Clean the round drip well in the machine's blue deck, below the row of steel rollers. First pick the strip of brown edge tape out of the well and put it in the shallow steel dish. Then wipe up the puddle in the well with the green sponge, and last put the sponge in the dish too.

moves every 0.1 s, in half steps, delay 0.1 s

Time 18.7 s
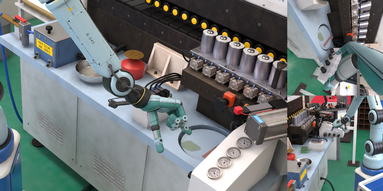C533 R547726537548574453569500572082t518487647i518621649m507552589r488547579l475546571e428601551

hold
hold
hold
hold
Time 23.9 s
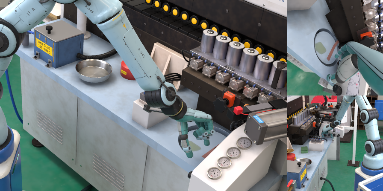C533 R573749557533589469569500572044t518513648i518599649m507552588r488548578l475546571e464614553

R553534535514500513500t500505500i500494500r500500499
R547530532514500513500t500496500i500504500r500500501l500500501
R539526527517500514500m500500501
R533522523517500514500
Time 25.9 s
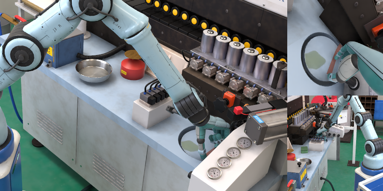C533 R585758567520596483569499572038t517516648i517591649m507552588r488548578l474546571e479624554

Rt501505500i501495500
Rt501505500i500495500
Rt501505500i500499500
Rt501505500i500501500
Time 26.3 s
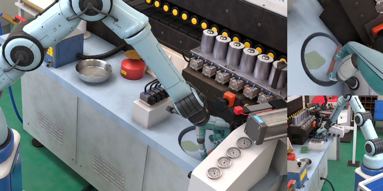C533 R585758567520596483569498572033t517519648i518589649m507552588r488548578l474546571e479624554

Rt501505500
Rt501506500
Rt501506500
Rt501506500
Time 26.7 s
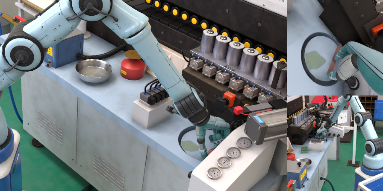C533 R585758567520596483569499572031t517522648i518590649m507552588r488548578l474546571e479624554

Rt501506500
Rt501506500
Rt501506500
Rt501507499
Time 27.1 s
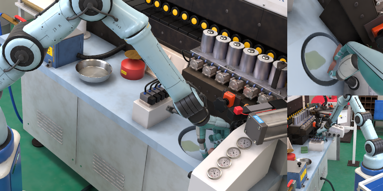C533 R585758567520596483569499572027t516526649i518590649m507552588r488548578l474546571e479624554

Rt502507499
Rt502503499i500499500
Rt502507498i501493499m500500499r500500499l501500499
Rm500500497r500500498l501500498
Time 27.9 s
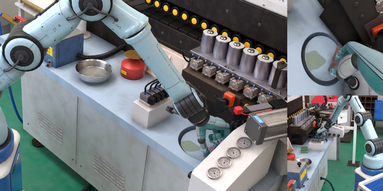C533 R585758566520596483569499572014t517536646i518584648m507552584r488548575l474547568e479624553

Ri500497500
R493506495t501502500i500497500
R494506494499500498500
R493506495t501502500i501497500
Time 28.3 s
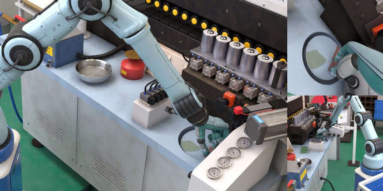C533 R584758566521596482569499572011t518538646i518582648m507551584r488549575l474547568e479624553

R493506495497500499500i500497500
R493506495497500499500t500501500
R493506495497500499500t500501500i500497499
R493506495t500501500
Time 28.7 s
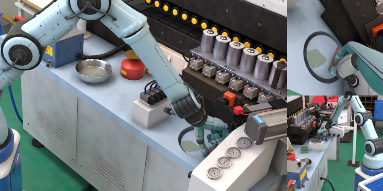C533 R583758565522596481569498572007t518541646i518580648m507551584r488549575l474547568e478623553

R493506495497500499500i500497500
R493506495t500501500
R494506494497500499500t501501500i501497500m500501499r500500499l501500499
R494506494497500499500t501504500i501495499
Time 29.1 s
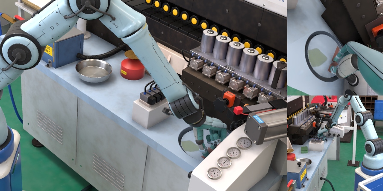C533 R583758564523595480569499572005t518542646i519578648m507552583r488549574l475547567e478623553

R494506494i501494499m500500499r500500498
R493506495497500499500m500500499l500500499
R493506495t500499500i500499500
R493506495499500498500t500499500m500500501r499500500
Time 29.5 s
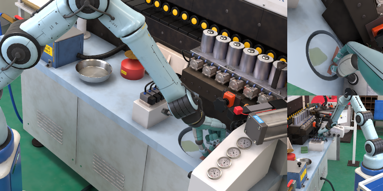C533 R582758564523595479569499573001t518545646i519575648m507552582r488549573l475548566e477622553

R493506495499500498500r500500501l500500501
R493506495i500499500
R493506495497500499500r500500501
R494506494497500499500
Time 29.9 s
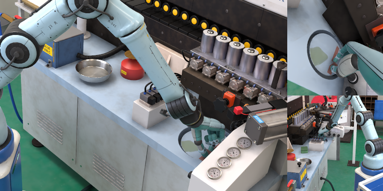C533 R581758563524595479569498573002t518545646i519576648m507552583r488549574l474548567e477622553

hold
hold
hold
hold
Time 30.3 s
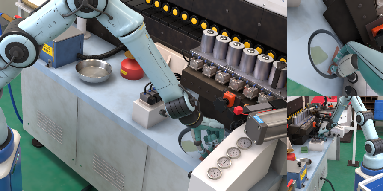C533 R581758563525594478569498573001t518545646i519575648m507552583r488548574l474548567e476622553

hold
R499504498
R500504500
hold
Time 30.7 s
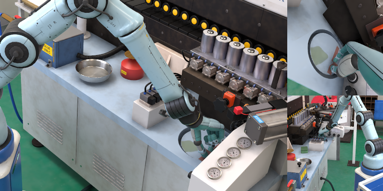C533 R581758563525594478569499573002t518544646i519575648m507552583r488548574l474548567e476622553

R501504502501500502500
hold
R501504502t501501500
R501504502501500502500
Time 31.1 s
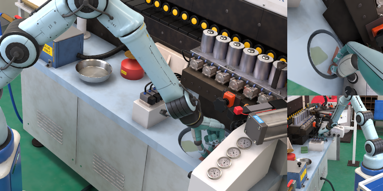C533 R582758563524595479569499572001t518544646i519574647m507552583r488548574l474548567e477622553

hold
hold
hold
hold
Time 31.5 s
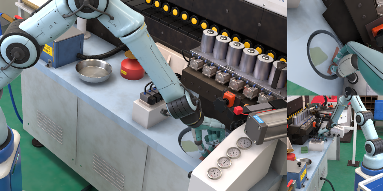C533 R582758563524595479569499573001t518544646i519574647m507552583r488548574l474548567e477622553

R500504500
hold
R501504502
R501504502501500502500
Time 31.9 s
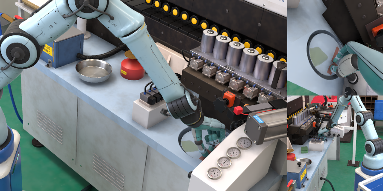C533 R582758564524595479569499573001t518544646i519574647m507552583r488548574l474548567e477622553

R501504502
R501504502
R501504502
R501502502501500502500
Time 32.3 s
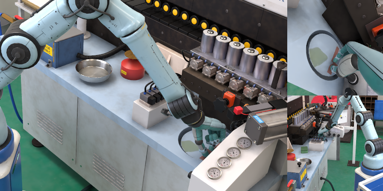C533 R582758564523595480569499573000t518545646i519574647m507552583r488548574l474548567e477622553

hold
hold
hold
R500504500
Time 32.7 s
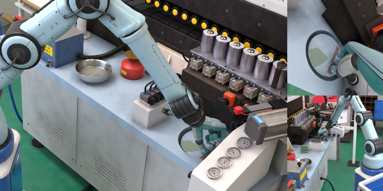C533 R582758564523595480569499573000t518545646i519574647m507552583r488548574l474548567e477623553

hold
hold
R500502500
hold
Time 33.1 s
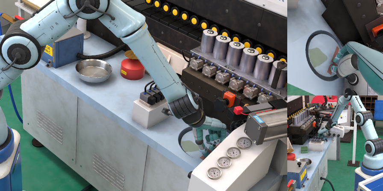C533 R582758564523595480569499572000t518545646i519574647m507552583r488548574l474548567e477623553

R501502502
R503502501
R504502503501500502500
hold
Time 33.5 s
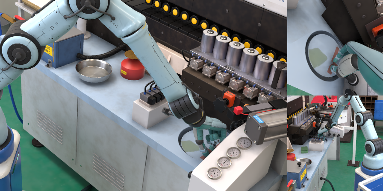C533 R583758565522595480569499572000t518545646i519574647m507552583r488548574l474548567e478623553

hold
R501502502
Rt500501500i500499500
Rt500503500i500498500r500500499
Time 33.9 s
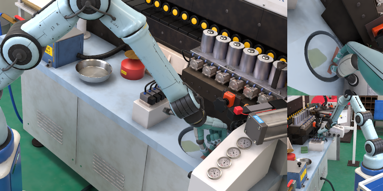C533 R583758565522596480569499572000t518545646i519573647m507552583r488548574l474548567e478623553

Ri500497500m500500499l501500499
Rt500503499
Rt500503499i500496499
Rt500504499i500496499r500501499
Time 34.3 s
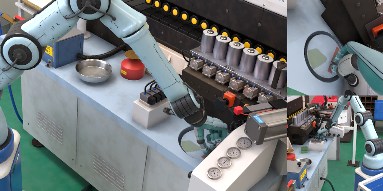C533 R583758565522596480569499572000t518548645i519571647m508551582r488548573l475548566e478623553

Ri500496499l500500499
Rt501504499i501496499m500501499
R500500500t501505499i501494499r500500499
Rt501506498i501494498
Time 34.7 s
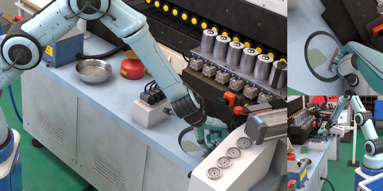C533 R583758565522596480569499572000t519551645i520569647m508552581r488549572l474548565e478623553

R500498500t501507498i501492498m500500499r500500499l500501499
Rt501508497i501491497
R497496499t501509497i501491497m500500499r499501499
R496494497t501510496i502490496m500500499r499501498l501500499
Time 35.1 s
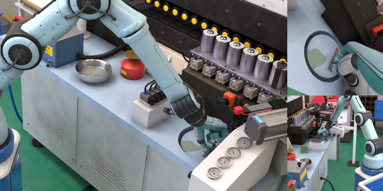C533 R583758565522596480569499573000t519552645i519567647m508552580r488550571l474549565e478623553

R491490496t501511496i502489496
R484486491t501512496i502488496m500501499
R474480485t501512495i502487495m500501498l500500499
R465472478t501513495i502486495r500501499
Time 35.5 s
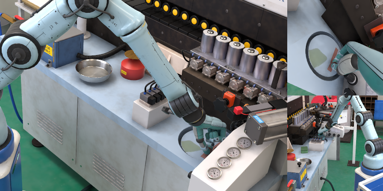C533 R580755563522596480569499573000t519553645i520567647m508553578r488550570l474548563e476621553

R458464473499500498500t501515494i502484494r500501498l500501499
R456448469495500496500t502516493i503483493m500500499
R452438466494500492500t502517493i503482493m500500499l501501499
R452428466490500490500m500500498r500500499l501500499
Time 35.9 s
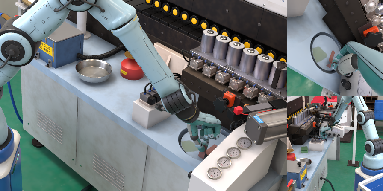C533 R574749559524595479569499573000t519553645i520566647m508553577r488551568l474549562e468615551

R452428466490500490500t502519491i503480491r500501498l500500499
R458434468491500491500t503521491i504479491l500500499
R465446473492500493500
R475466484t502518492i503482492m500501499
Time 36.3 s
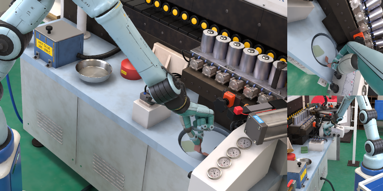C533 R567737553530592474569498573000t519554646i521566648m508553575r488551567l474550561e456607551

R486482491t501510496i501488495r500500499l500501499
R494494497t500505498i500493497
hold
hold
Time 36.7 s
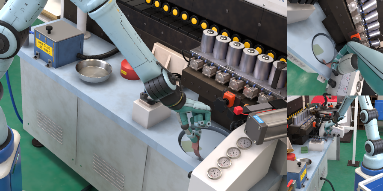C533 R566735553530591473569499573000t518552646i519567648m508554574r488551566l473550560e453606551

Rt501507498
R497498499
R482482496495498496500
R461462491491496491500
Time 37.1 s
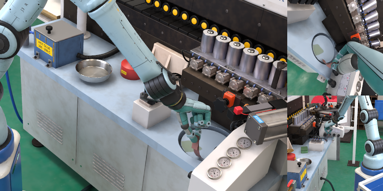C533 R566735553530591473568499573000t518552646i519567648m508554574r488551566l473550560e453605551

R434438488486492487500
R413426490484488483500
R399424502483482482500t502509497i502490497l501499500
R391434520486474483500t502510496i502489496
